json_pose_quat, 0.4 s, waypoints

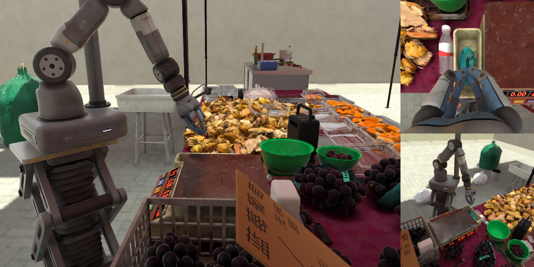R 245 374 183, 34 35 -88, 6 -94 -35, 0, tips 0 -6 124, 8 0 126, 0 7 125, -7 0 125. Camera 1024 -292 478, -73 62 -29, 65 76 -2
{"arm": {"position": [0.245, 0.374, 0.183], "rotation": [0.178, -0.968, -0.001, -0.175], "gripper": 0.000, "thumb": [0.000, -0.006, 0.124], "index": [0.008, 0.000, 0.126], "middle": [0.000, 0.007, 0.125], "ring": [-0.007, 0.000, 0.125]}}

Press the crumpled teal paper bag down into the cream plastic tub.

{"arm": {"position": [0.246, 0.372, 0.182], "thumb": [0.000, -0.001, 0.122], "index": [-0.001, 0.000, 0.121], "middle": [0.000, -0.001, 0.120], "ring": [0.001, 0.000, 0.121]}}
